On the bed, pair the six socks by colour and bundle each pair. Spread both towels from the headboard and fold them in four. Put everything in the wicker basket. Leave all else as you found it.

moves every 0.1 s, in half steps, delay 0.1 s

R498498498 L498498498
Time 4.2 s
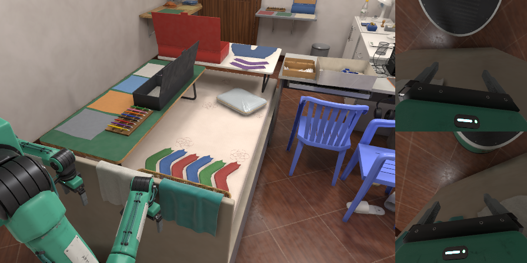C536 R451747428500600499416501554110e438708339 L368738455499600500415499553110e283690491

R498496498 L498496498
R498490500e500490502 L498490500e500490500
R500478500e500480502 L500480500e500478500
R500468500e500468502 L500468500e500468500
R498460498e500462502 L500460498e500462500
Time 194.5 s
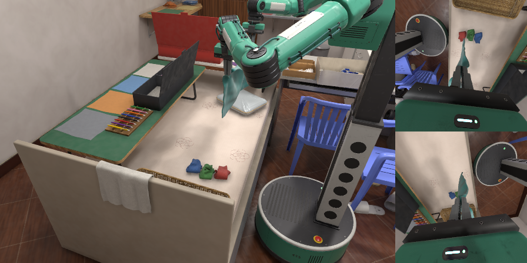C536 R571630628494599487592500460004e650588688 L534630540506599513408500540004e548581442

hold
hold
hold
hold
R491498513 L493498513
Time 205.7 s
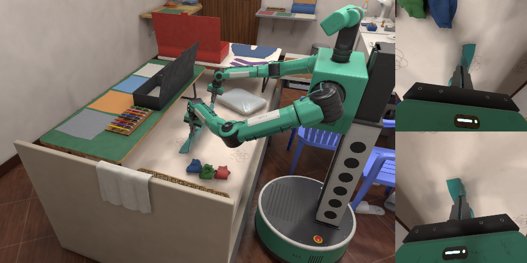C536 R528750690483599497593515465004e629682680 L493750595491598518407485535004e540686503

R541538483498500498500 L541536483
R541536483498500498500 L541536483500500496500
R541536481498500496500 L543538481498500496500
R543536483 L541538483498500496500
R543538483498500496500 L543538483498500496500
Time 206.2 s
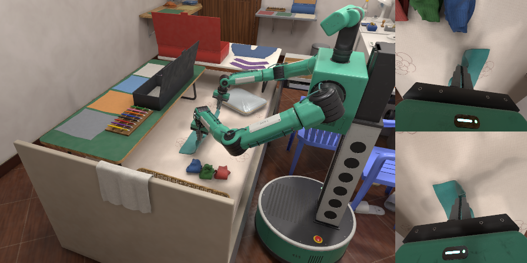C536 R538761687486599497593512465004e637687681 L504761591494598517407488535004e543692497

R543538483498500496500 L541538483500500496500
R543536483498500494500 L543538483500500496500
R543534483 L543536481498500496500
R543534483500498496500 L543536483498500494500
R545534483500500494500 L543534483
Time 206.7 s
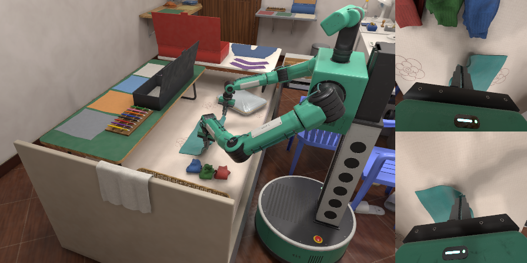C536 R549771683489599495593508465004e645691682 L515771587497599516407492535004e547699493

R547532481498500494500 L549532480500500494500
R553530478498500494500 L553528478498500494500e511514481
R557526478498500494500 L554528476498500494500
R555526478498500494500 L553526478498500494500
R537530483498500494500 L539532485498500494500
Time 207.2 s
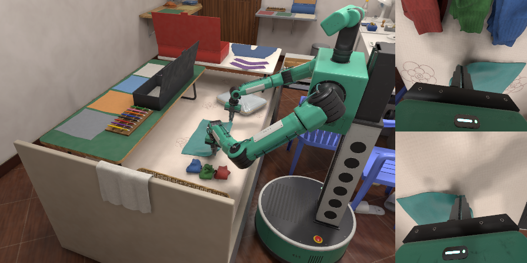C536 R562779678494600494594503465004e653694683 L527779583501599514406496535004e550703488

R518536493 L518536493498500494500
R502536498498500496500 L502536498
R496530500 L496530500
R494514500 L496516500
Re492498499
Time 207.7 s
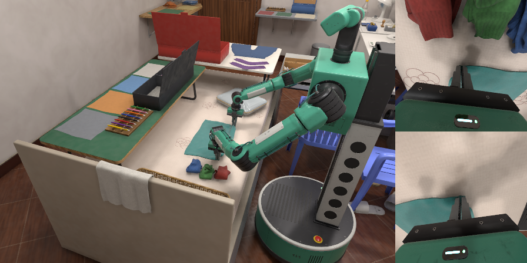C536 R566788676498600491594499465004e654698681 L532788581505599513406501535004e554707488

R500500500
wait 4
L500500500
hold
L500502500
hold
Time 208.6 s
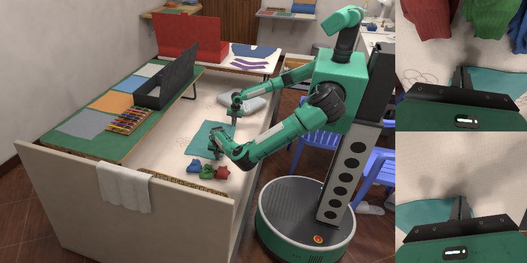C536 R566789676498600492594499465004e653697681 L531789581505599513406500535004e554707489

hold
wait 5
R510498495502500502532 L510500495502500502532
R518498493 L517500491
R521500490 L521500490500500500500
R516498493 L516498493
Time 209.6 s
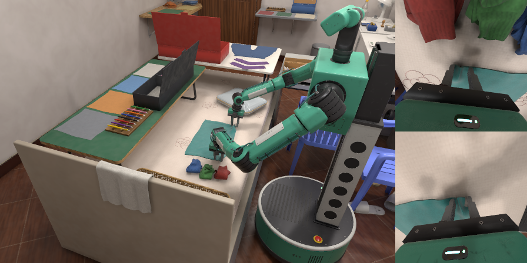C536 R568789676497600493594500465037e655697682 L534789580504599513406499535036e554708487

R508498495 L510498495
R504496498
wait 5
R500498500
hold
hold
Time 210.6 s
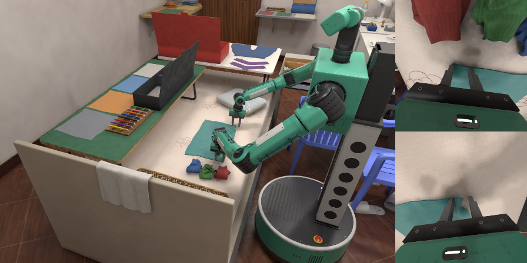C536 R570789675497600493594500465036e657697682 L535789580505599513406500535036e555708486

hold
R500478498 L502480500
R500456498 L502458500
R502430500500500500500 L500432498
R502416498 L502418496
R502406498 L502406496
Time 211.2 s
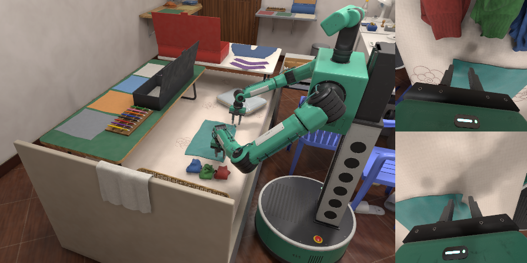C536 R570781675497600493594500465036e659694685 L535782580505599513406500535036e553706484

R504406498 L504406498
R506406498 L506406496
R508408495 L508406497
R510408495 L508406495e475466494
R512408495 L510410495e476466496
